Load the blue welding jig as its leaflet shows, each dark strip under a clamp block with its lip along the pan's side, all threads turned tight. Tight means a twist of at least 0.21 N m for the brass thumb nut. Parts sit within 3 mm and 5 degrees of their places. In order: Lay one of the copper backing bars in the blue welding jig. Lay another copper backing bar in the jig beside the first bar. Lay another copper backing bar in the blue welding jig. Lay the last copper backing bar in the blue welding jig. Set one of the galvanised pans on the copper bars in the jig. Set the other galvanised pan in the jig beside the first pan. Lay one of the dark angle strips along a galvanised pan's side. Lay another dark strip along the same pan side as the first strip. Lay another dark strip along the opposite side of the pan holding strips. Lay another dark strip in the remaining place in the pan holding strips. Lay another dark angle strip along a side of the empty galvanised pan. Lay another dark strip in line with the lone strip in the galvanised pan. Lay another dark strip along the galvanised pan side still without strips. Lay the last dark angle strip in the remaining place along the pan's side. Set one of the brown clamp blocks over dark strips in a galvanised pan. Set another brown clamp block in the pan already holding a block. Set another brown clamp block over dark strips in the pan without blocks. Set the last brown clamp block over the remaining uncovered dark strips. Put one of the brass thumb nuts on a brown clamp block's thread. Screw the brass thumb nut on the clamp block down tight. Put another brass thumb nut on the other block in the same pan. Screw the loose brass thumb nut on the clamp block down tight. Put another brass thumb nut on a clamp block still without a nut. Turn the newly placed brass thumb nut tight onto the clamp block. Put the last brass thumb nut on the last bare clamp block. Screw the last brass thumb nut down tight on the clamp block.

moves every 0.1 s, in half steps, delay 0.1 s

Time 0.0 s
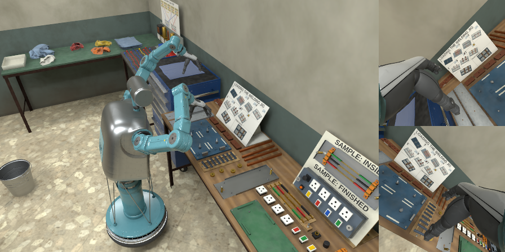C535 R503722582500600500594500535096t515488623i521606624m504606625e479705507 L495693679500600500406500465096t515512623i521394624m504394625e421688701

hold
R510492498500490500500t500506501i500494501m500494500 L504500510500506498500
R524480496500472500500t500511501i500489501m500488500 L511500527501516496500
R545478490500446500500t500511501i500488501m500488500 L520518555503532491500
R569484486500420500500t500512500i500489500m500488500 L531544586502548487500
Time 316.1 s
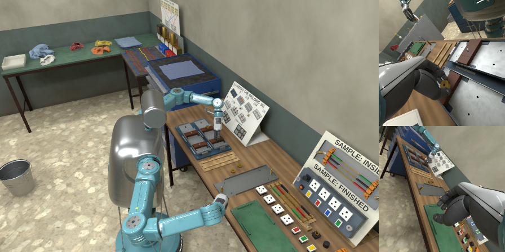C535 R523753444512597523542474587022t515529624i522565625m504565625e441729406 L532785617500600500500500600018t515471624i524438625m506436625e469732663

L500500500500570500500i498511497e553498456
L500500498500568500500t501478492i498512496m500512495
L500500498500534500500t498475491i498514495m500512495
L498500500t495471489i498516494m500512495
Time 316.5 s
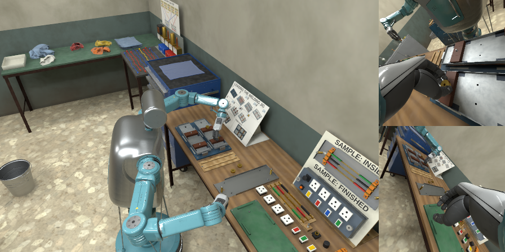C535 R523753444512597523542474587022t515529624i522565625m504565625e441729406 L533785617500600500537500593017t522470624i523438625m506439625e478732656

Lt494469487i498517493m500513494
hold
Lt496480493i498511496m500509496
L498500500500496502500t499495499i499502500m500502499
L498500500500492502500t500501500i499499500m500499500
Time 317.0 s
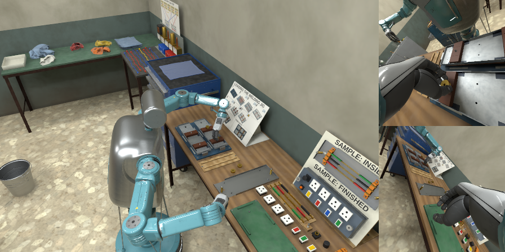C535 R523753444512597523542474587022t515529624i522565625m504565625e441729406 L533785617500600500536500593016t522470624i525438625m505438625e477732656

L498500500500490500500t500501500i499498500m500498500
L500494500500488500500t500501500i499498500m500498500
L503474495500484500500t500502500i500497500m500498500
L509460484500474500500t498507500i500493500m500493500
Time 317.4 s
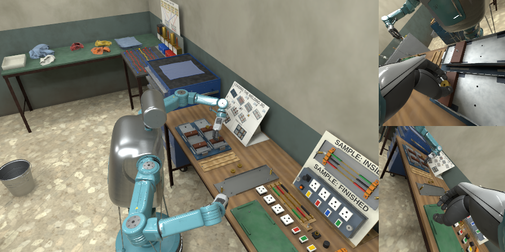C535 R523753444512597523542474587022t515529624i522565625m504565625e441729406 L532784617500600500528500596021t522472624i524435625m505436625e476731658

L520466462500446500500t496510500i500490500m501490500
L529480444500418500500t495507500e477476518
L534488435500402500500
L536492435500402498500t497501500
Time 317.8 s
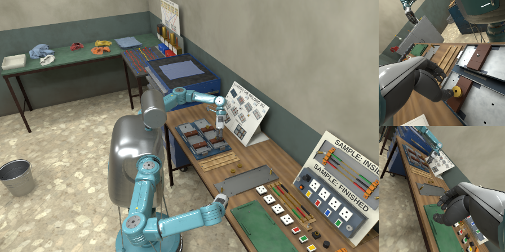C535 R523753444512597523542474587022t515529624i522565625m504565625e441729406 L537778609499600501484499599040t517481624i524426625m506426625e472726661

L532496440498412498500e499460496
L529496444498422498500m500499500e509448484
L526498449500426498500e520446472
L524500451500428498500
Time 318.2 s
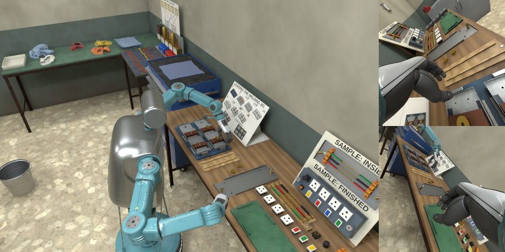C535 R523753444512597523542474587022t515529624i522565625m504565625e441729406 L544777596499600501429499571041t515481624i524425625m506425625e474717658

L524502453500430498500e534478462
L528504449500424500500e552516450
L534506439500410500500e568518425
L539510432500400498500
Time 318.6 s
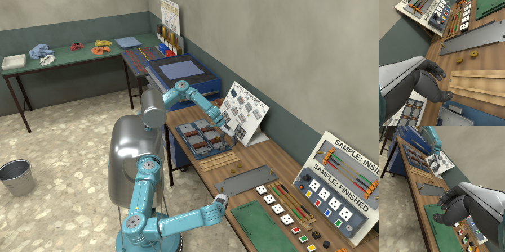C535 R523753445512597523542474587022t515529624i522565625m504565625e441729406 L549778586498600500403498524041t515481624i524425625m506425625e484716647

L539510428502398498500
L537516431502396498500
L539520430502396500500e555520334
L534528435502406500500
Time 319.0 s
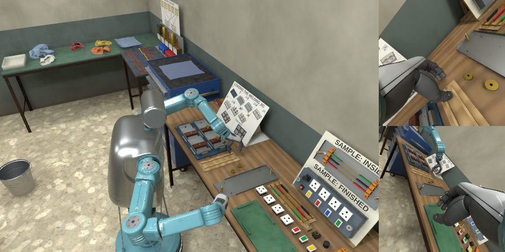C535 R523753444512597523542474587022t515529624i522565625m504565625e441729406 L558780572500600499412499452041t515481624i524425625m506425625e499719617

L529540444502420500500e520564355
L518548462502444500500e506576393
L505548483502472500500e501564445
L501532496e499538482
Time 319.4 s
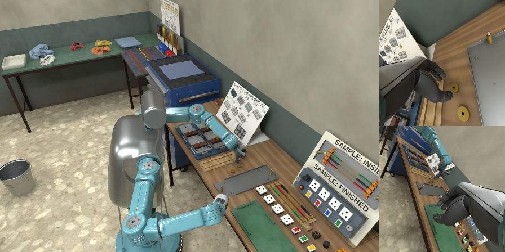C535 R523753444512597523542474587022t515529624i522565625m504565625e441729406 L563788562499600500446499416041t515481624i524425625m506425625e501732594

L500516500
L500504498500500500500
hold
hold
